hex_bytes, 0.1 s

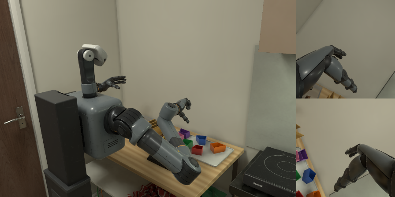R 210 518 1302, 63 67 39, 13 -58 80, 96, tips 17 -13 122, 29 106 123, 6 107 125, -13 40 67. L -198 407 1604, 97 8 -23, -25 32 -92, 96, tips 17 13 122, 29 -106 123, 6 -107 125, -18 -107 121. Base. Camera 795, -1 31 95, 100 3 0

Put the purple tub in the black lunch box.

88F79D8608A489187A000800800800800800800800800800800800800800800800800800800000800800800800800800800800800800800800800800800
